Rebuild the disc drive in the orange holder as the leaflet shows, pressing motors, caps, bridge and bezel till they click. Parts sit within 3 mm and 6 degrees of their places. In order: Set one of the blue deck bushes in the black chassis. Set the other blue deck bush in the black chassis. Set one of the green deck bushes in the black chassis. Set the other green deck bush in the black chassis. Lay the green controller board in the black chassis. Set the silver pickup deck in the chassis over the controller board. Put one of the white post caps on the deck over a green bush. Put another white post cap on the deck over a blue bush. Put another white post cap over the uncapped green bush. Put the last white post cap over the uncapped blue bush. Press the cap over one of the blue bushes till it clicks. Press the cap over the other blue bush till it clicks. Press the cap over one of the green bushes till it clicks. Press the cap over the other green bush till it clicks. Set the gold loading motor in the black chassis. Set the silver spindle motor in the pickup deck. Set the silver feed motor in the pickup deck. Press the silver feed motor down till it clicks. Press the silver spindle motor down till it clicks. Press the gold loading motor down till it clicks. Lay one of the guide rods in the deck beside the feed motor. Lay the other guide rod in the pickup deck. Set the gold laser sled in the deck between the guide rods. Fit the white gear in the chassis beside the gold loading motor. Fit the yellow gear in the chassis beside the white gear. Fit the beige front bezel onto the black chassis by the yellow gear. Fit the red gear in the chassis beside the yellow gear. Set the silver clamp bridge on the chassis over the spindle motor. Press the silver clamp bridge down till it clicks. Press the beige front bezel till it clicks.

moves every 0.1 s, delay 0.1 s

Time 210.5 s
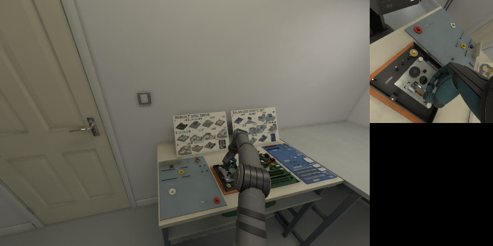C527 R569640385539592500409539488001t515530590i515551592m505535560e551583316

R500472500
R500483500
R500492500m500501501
hold
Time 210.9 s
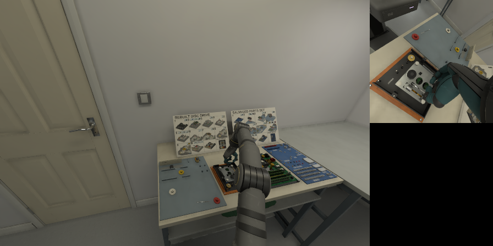C527 R569632385539592500409539488002t515529591i515551592m505536561e551582316

hold
hold
B501495501
B503482502
B506467503
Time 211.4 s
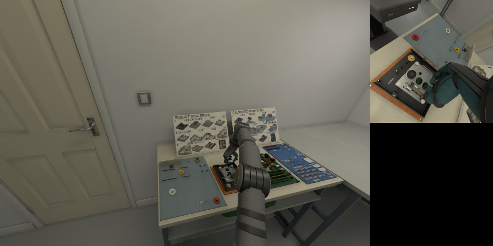C527 R570632385540592500409539488002t515529591i515551592m505536562e554582318

B509455504
B510451505
B509455505
B507465504
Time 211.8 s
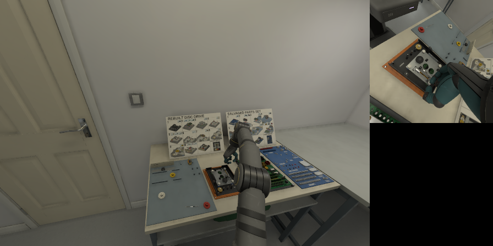C528 R574634386539592500409539487002t515529591i515551592m505536562e559584318

B504481502
hold
hold
R499499500
